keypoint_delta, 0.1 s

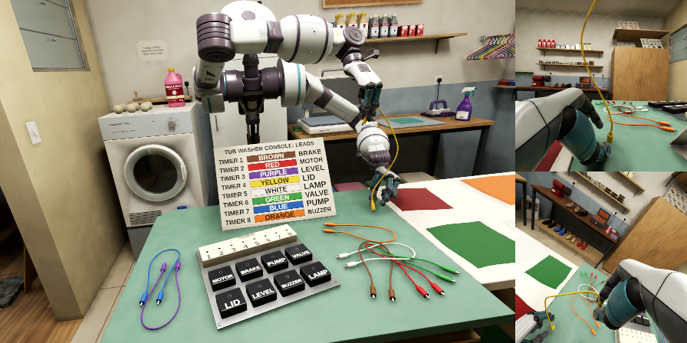R 345 171 923, 0 100 1, 11 1 -99, 0, tips 23 44 153, 26 71 155, 9 55 79. L 420 502 941, -47 68 -56, -34 44 83, 17, tips 22 -32 153, 23 -84 155, 9 -54 93. Base. Camera 536, -2 35 94, 100 7 0

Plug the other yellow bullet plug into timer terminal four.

R500500500t503518494i502480492m500500501 L498501500502499496499503503t500500500i500500500m500500500 B500500500
